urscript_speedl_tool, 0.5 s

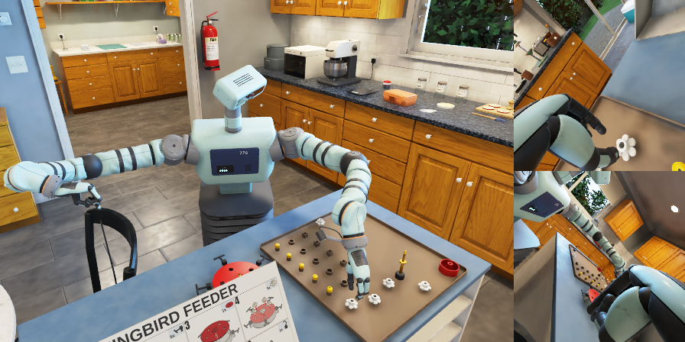R -468 551 864, 42 90 4, 90 -43 9, 0, tips 18 37 67, 15 40 105, 5 37 63. L 248 692 672, 0 100 0, -26 0 97, 12, tips 13 -22 104, 13 -55 105, 5 -37 62. Base. Camera 752, 0 45 89, 100 1 0

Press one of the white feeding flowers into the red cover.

speedl(in_tool([0.000, 0.000, 0.000, 0.00, 0.00, 0.00]), a=5) # right
rq_move(255) # right
set_thumb([0.000, 0.000, 0.000]) # right
set_index([0.000, 0.000, 0.000]) # right
set_middle([0.000, 0.000, 0.000]) # right
speedl(in_tool([0.001, 0.000, 0.018, 0.01, 0.00, -0.01]), a=5) # left
rq_move(207) # left
set_thumb([0.000, 0.004, 0.002]) # left
set_index([0.000, -0.006, 0.002]) # left
set_middle([0.000, 0.000, 0.002]) # left
set_base([0.000, 0.000, 0.000])
